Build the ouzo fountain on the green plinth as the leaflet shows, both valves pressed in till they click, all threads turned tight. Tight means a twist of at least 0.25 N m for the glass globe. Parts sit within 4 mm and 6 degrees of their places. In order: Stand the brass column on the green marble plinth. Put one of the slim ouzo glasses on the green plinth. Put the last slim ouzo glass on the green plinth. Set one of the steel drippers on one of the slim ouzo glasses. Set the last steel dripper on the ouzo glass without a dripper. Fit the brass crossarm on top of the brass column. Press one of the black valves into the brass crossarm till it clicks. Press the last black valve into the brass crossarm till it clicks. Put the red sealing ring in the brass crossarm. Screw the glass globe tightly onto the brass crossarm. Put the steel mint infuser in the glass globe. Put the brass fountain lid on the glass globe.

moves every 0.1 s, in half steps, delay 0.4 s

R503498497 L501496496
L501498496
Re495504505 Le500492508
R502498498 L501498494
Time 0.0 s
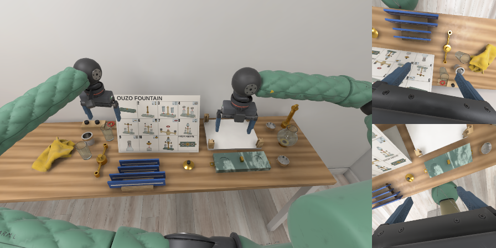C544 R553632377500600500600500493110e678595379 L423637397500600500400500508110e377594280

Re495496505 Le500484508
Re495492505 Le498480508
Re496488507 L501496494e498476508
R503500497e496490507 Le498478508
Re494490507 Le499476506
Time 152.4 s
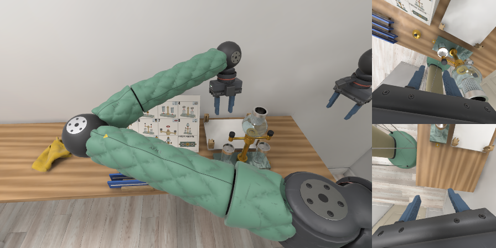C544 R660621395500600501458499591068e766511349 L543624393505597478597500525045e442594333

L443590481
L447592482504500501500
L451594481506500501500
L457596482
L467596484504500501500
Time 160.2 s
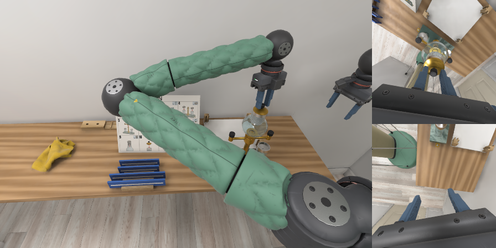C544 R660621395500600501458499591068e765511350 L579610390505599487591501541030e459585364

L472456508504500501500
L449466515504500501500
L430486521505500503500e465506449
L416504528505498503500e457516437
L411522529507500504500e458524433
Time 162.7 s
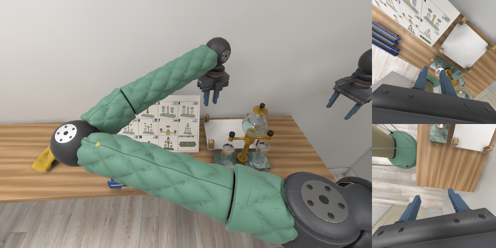C544 R660621395500600501458499591068e766511349 L533621405500600500591500541030e439593326

done
